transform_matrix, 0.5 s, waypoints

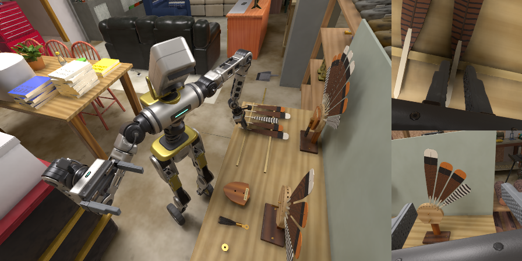R 367 -360 588, 83 55 -7, 56 -82 11, 110. L 140 482 41, 41 20 -89, 45 -89 0, 20. Base. Camera 686 -357 1015, -57 42 -71, 67 73 -10
right matrix: -0.003 0.559 0.829 0.367 0.129 -0.822 0.555 -0.360 0.992 0.108 -0.070 0.588; gripper: 0.110
left matrix: 0.797 0.448 0.405 0.140 0.401 -0.894 0.201 0.482 0.452 0.002 -0.892 0.041; gripper: 0.020
base: 0.000 0.000 0.000

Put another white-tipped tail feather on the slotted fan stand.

right matrix: -0.003 0.559 0.829 0.367 0.129 -0.822 0.555 -0.360 0.992 0.109 -0.070 0.588
left matrix: 0.797 0.448 0.406 0.140 0.400 -0.894 0.202 0.483 0.453 0.002 -0.892 0.023
